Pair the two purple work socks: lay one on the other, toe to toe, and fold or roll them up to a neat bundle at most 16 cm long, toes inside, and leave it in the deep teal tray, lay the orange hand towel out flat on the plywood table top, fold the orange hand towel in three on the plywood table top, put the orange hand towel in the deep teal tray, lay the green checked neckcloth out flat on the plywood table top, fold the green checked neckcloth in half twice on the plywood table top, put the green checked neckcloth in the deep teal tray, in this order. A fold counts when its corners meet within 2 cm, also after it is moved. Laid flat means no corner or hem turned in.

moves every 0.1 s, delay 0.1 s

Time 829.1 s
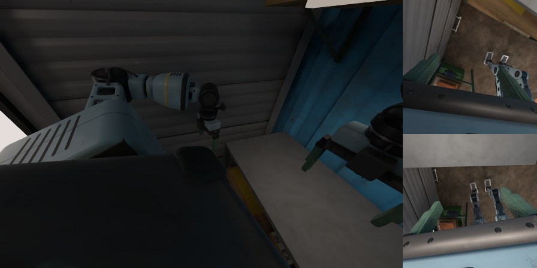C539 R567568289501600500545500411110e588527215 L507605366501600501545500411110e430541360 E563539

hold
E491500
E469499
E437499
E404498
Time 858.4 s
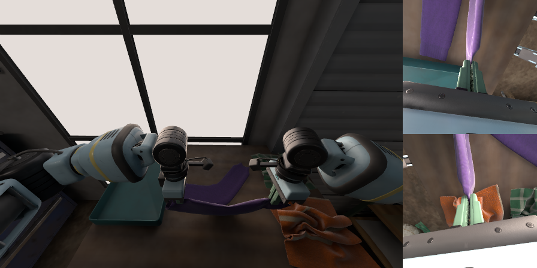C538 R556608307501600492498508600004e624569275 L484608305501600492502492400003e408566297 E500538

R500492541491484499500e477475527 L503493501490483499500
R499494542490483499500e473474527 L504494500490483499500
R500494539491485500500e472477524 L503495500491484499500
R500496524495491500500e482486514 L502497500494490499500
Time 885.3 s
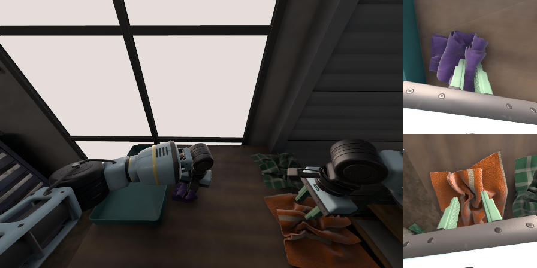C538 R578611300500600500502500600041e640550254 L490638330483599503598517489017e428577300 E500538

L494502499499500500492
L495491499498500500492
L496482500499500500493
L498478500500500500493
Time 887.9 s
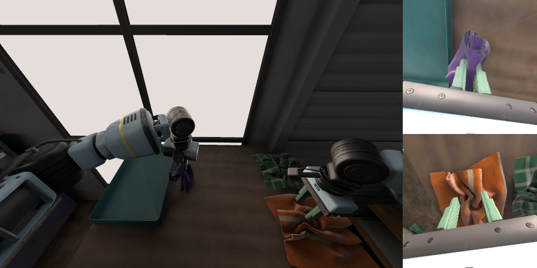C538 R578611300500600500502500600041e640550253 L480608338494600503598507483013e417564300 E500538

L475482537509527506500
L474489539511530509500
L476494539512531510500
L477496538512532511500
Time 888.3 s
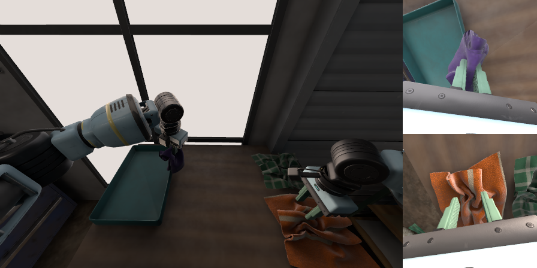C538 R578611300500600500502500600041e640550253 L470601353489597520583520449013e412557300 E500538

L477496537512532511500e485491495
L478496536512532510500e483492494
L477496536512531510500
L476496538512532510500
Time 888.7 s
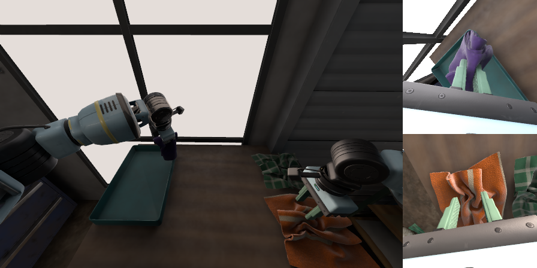C538 R578611300500600500502500600041e640550253 L460599369489590542548542423013e407553298 E500538

L477497538512531510500
L479503533511528509500
L483511525509522508500
L490521511505513505500
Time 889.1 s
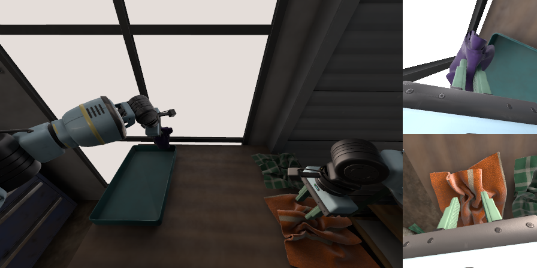C538 R578611300500600500502500600041e640550253 L450599385499581559506559420013e400554295 E500538

L497528499
L500530491e495511496
L500530488e494510495
L500529485500501500500
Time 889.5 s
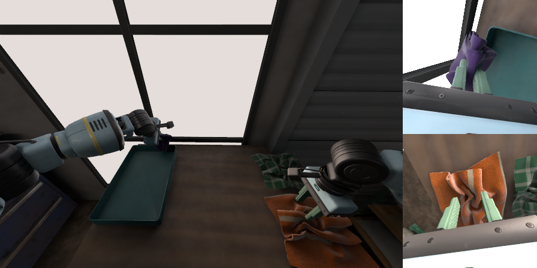C538 R578611300500600500502500600041e640550253 L448611384501579562499562421013e397559293 E500538

L500528482
L499525480
L499523479
L500521479
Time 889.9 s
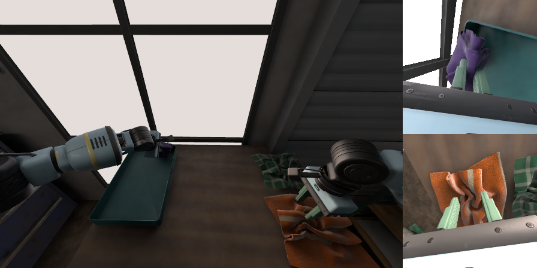C538 R578611300500600500502500600041e640550253 L448622376501579562498562421013e393565290 E500538

L500519479
L500518479
L499517480500500500510
L500509487
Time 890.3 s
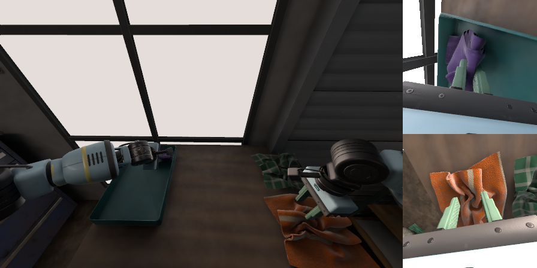C538 R578611300500600500502500600041e640550253 L448631367501579561498562421018e390569286 E500538

L500501495500500500505
L500496500
L500496500500500500515
L500496499
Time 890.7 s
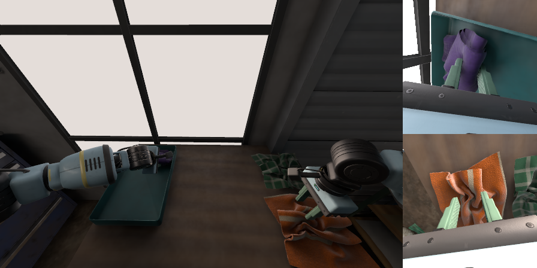C538 R578611300500600500502500600041e640550253 L448631365501579562498562421035e388570285 E500538

L500496499500500500514
L500493498e498493501
L500490495
L499483489
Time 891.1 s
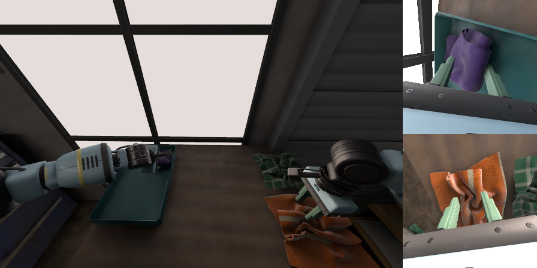C538 R578611300500600500502500600041e640550253 L448628364501579562498562421056e387568285 E500538

L499475485
L499472483
L500474484
L500484490
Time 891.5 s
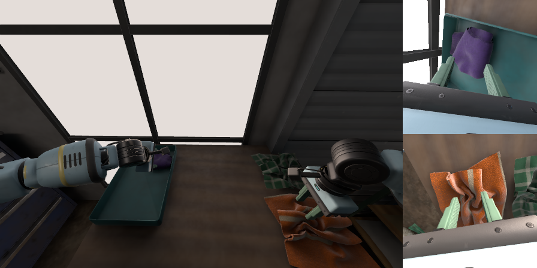C538 R578610300500600500502500600041e640550253 L448618357501578562498562422056e383564283 E500538

L500494497
hold
hold
hold
hold
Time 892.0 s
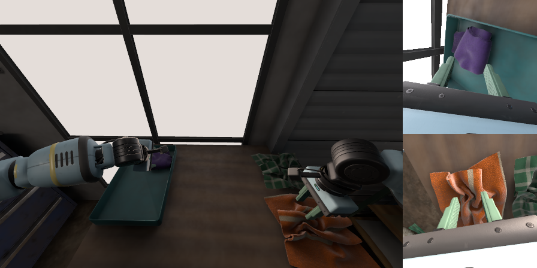C538 R578610300500600500502500600041e640550253 L448615356501579562498562421056e382562282 E500538

hold
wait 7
L521494489492499500500
L542489479485497500497e529490525
R503502502499500500500 L553489474484497500500e538490529
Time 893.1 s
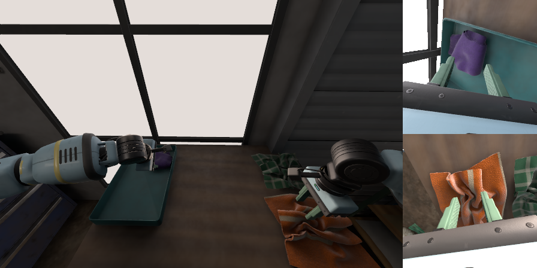C538 R578610300500600500502500600041e641550253 L454614353501583556500556417056e384562284 E500538

R504505503499501500497 L551495474485497500500e538495525
R504506504499502500500 L550501474487497499500e541500523
R505507506499502500500 L551504474488498499495
R507508507499502501500 L551506474488498499500
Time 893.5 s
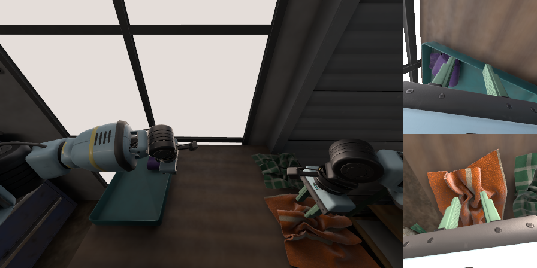C538 R580612301500600499504501600038e640550253 L476613341500593537504537407049e401559295 E500538

R507508507499502501500 L551507474489498499497
R507508507499502500500 L551509474489498500500
R507508507499502500500 L550508475489498500497
R507509507498502500500 L550508474489498499500e547506505
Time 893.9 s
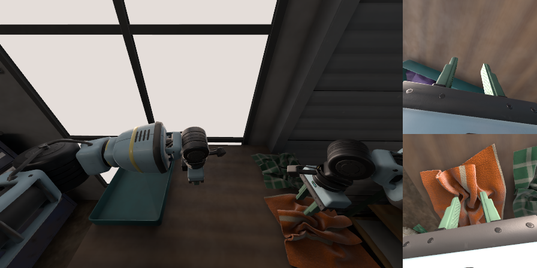C538 R583616304500600497507503600038e640551253 L498616330499598520507520402042e421563301 E500538

R507509507498502500500 L550508474490498499497e547506502
R507509507499502500500 L551508475490498499500e549507498
R507509506499502500497 L551508474490498499497e550508495
R507508507499502500500 L550508474490498499500
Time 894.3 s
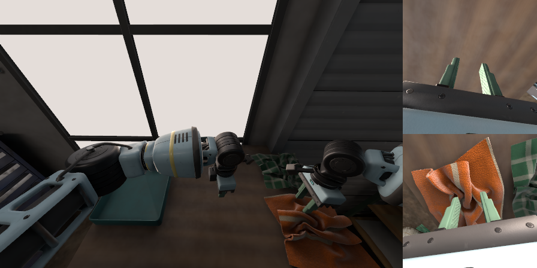C538 R586620307499600494510506599038e640553255 L520620319500600504510504401036e442566302 E500538

R507508506499502500500 L547508476490498499500
R504504504 L529504486494499499500
L509501495
R499500501500500500500 L499500500
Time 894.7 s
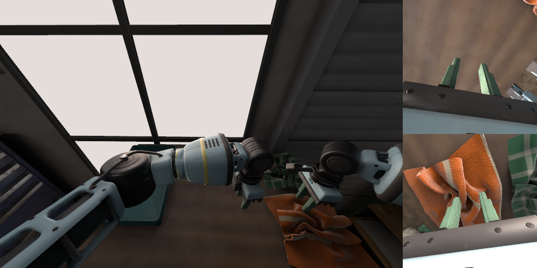C538 R588623309499600493512507599035e639553256 L536622311501600493512493401036e460569299 E500538

L499500501500500500500
hold
hold
hold
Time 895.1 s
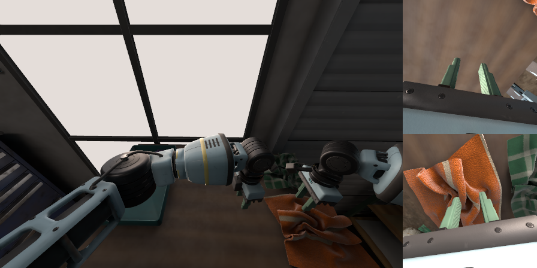C538 R588623310499600493512507599035e639553256 L536622311501600493512493401036e460569299 E500538

B501496500
B504489499
B506482498
B508476497
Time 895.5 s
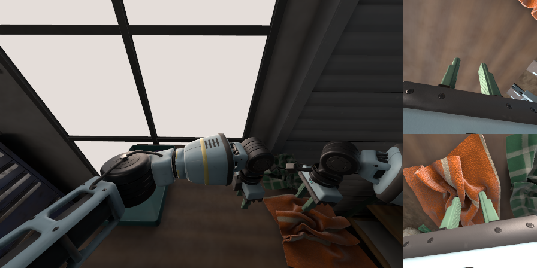C538 R588623310499600493512507599035e639553256 L537622311501600493512493401036e460569299 E500538

L501501500 B510471497
B511468497
B512467497
B512467496
